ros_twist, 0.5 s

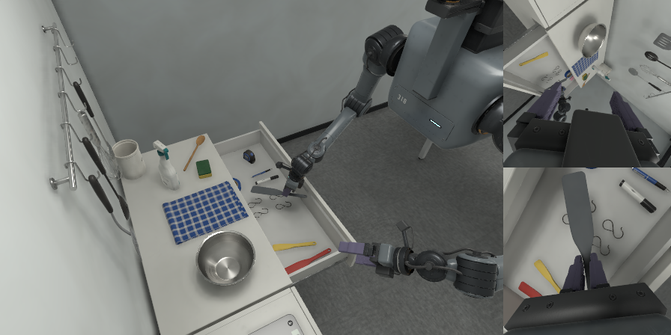R 349 -292 163, 22 -18 -96, -70 -72 -3, 15. L 445 217 517, 47 -70 -54, 58 -21 78, 94. Base. Camera 868 496 1346, -27 -62 -73, -90 43 -2

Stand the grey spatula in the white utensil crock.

right_twist: {linear: {x: 0.059, y: -0.111, z: 0.120}, angular: {x: 0.19, y: -0.04, z: -1.04}}
right_gripper: {position: 0.000}
left_twist: {linear: {x: 0.000, y: 0.000, z: 0.000}, angular: {x: 0.00, y: 0.00, z: 0.00}}
left_gripper: {position: 0.094}
cmd_vel: {linear: {x: 0.000, y: 0.000}, angular: {z: 0.000}}
